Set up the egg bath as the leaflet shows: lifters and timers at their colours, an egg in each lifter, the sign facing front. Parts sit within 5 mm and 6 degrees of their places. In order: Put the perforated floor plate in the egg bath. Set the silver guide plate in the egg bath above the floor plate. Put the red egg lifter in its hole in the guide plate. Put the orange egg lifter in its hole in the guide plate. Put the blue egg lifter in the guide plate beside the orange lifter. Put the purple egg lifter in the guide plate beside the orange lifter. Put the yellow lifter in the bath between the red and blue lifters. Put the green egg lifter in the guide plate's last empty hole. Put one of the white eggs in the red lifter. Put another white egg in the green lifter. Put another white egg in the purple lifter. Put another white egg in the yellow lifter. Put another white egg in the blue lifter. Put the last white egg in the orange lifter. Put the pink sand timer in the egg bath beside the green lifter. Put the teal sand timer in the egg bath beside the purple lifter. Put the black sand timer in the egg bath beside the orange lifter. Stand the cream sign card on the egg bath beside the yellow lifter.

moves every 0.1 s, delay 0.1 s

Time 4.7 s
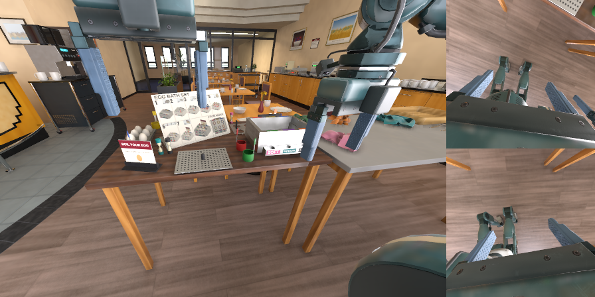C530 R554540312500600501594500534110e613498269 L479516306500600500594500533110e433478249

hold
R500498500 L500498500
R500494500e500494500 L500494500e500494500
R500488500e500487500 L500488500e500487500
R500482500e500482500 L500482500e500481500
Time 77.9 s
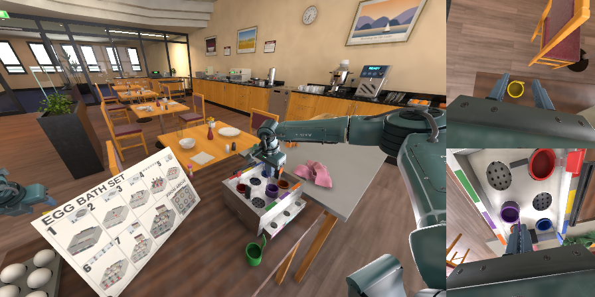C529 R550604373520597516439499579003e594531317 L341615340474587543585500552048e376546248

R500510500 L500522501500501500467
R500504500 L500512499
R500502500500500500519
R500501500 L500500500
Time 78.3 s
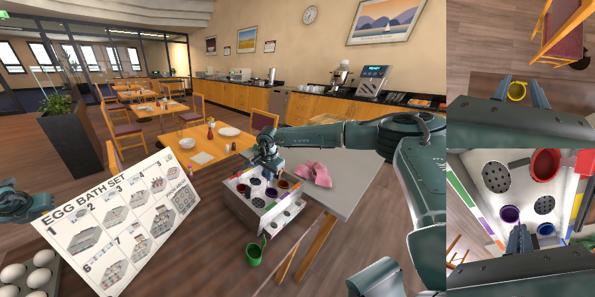C530 R550608373520597516439499579004e593533318 L341622341475587543586500551034e377551249

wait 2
L500500500
L500500500500500500491
hold
R500499500
R500496500
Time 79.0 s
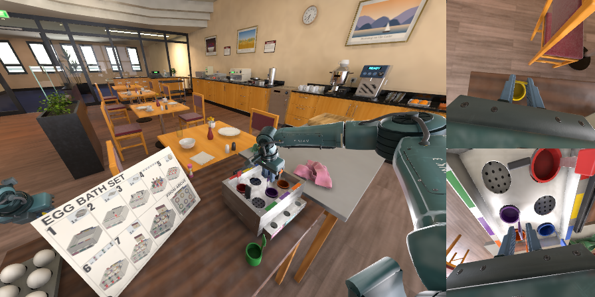C530 R550608373520597516439499579022e593533318 L341622341475587543586500551023e377551249

R500482499
R500466497
R500454488499500502500
R499450477498500503500e517484484
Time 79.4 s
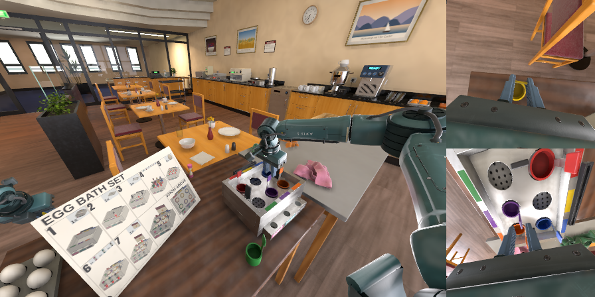C530 R550598372520597516439499579022e595530317 L341622341475587543586500551023e377551249

R499452465497500504500e520485481
R498459456495500505500e522490479
R499466449494500506500e525497477
R498471445494500507500e524501477
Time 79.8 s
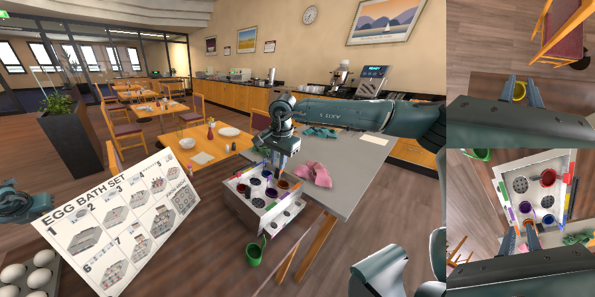C530 R549579356513598512439499579022e603525309 L341623341475587543586500551023e377551249

R498476443494500507500
R498482442494500507500
R499494445494500506500
R499504453495500505500
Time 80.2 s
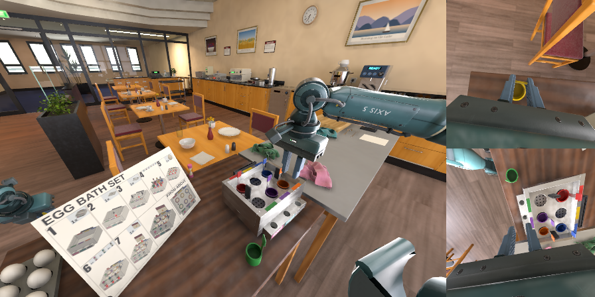C530 R549570332503600505439498579022e613527299 L341623341475587543586500551023e377551249

R499505471496500503500
hold
R499501499
hold
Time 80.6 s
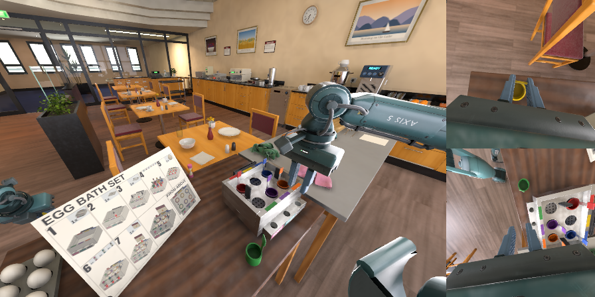C530 R549571322500600501439499579022e618531294 L341623341475587543586500551023e377551249

hold
hold
L500483500
L500464500
Re500500500 L500448500e496474491
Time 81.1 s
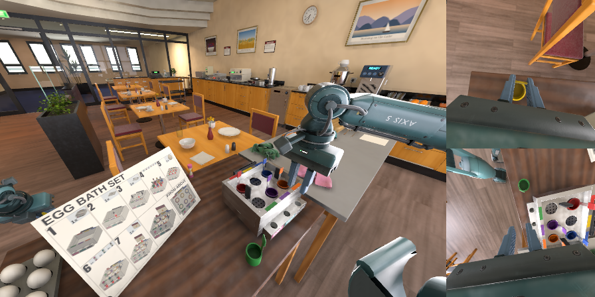C530 R549571321500600500439500579022e618531294 L341620340475587543586500551023e377550249

L500442499e497473492
L500441499e498476494
L500448499e500480495
L500468500e501487498
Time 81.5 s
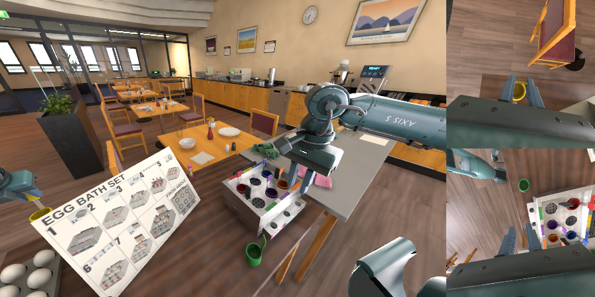C530 R549572322500600500439500579022e618531294 L341597340475587543586500551023e375539245

L501489501
L500499501
hold
hold
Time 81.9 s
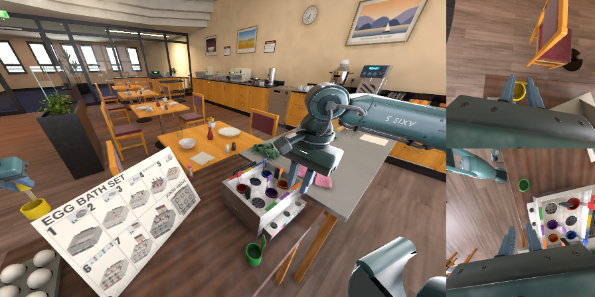C530 R549572322500600500439500579022e618531294 L341588340475587543586500551023e376536245

B501496496
B503490489
B505483481
B506477475
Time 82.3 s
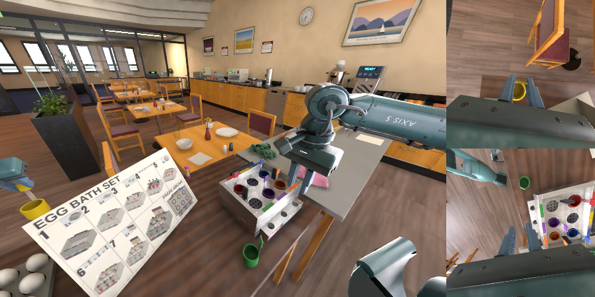C529 R549571322500600500439500579022e617531295 L341589340475587543586500551023e375536243

B507472469
B508468465
B508466463
B508466463
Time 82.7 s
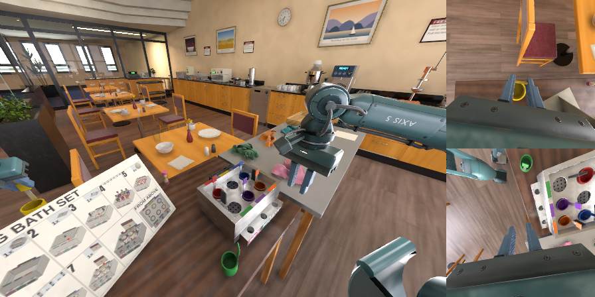C530 R549572322500600500439500579022e615531295 L341588340475587543586500551023e374536242

B508467463
B508470466
B507474471
B505479477
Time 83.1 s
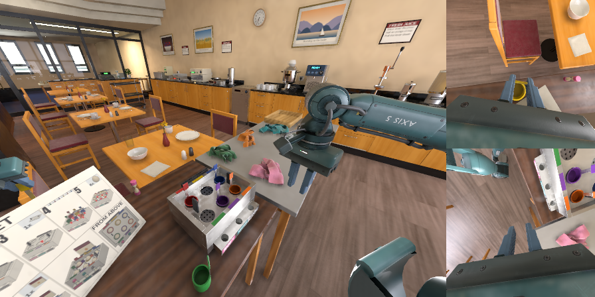C530 R549572322500600500439500579022e615531294 L341588340475587543586500551023e374536242

B504485483
B502492491
hold
hold
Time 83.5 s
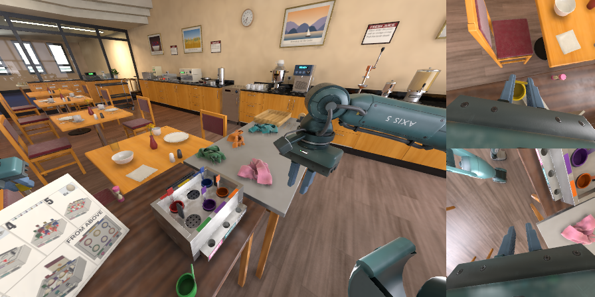C530 R549572321500600500439500579022e617531294 L341588340474587543586500551023e375536244

hold
hold
hold
R484504494501492499506 L501481500
